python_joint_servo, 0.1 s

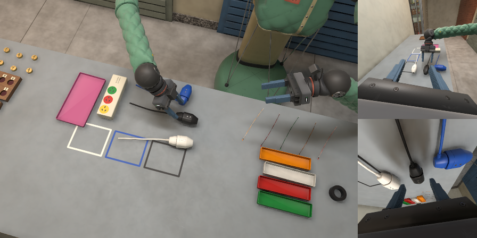R joints 66 75 -61 104 -67 75 -57, 723 -455 87, 10 56 -82, -99 15 -2, 62. L joints 62 21 -46 114 -105 52 -23, 716 -165 299, 22 -95 -24, -92 -12 -37, 62. Torso joints 557. Camera 1228 -395 1112, -41 -4 -91, -17 98 3
right.servo_j([1.151, 1.315, -1.073, 1.811, -1.167, 1.313, -1.001])
right.gripper.move(0.062)
left.servo_j([1.085, 0.371, -0.803, 1.985, -1.827, 0.909, -0.402])
left.gripper.move(0.062)
torso.move(0.557)

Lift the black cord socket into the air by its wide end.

right.servo_j([1.153, 1.291, -1.079, 1.791, -1.167, 1.355, -1.026])
left.servo_j([1.090, 0.366, -0.809, 1.984, -1.837, 0.911, -0.403])
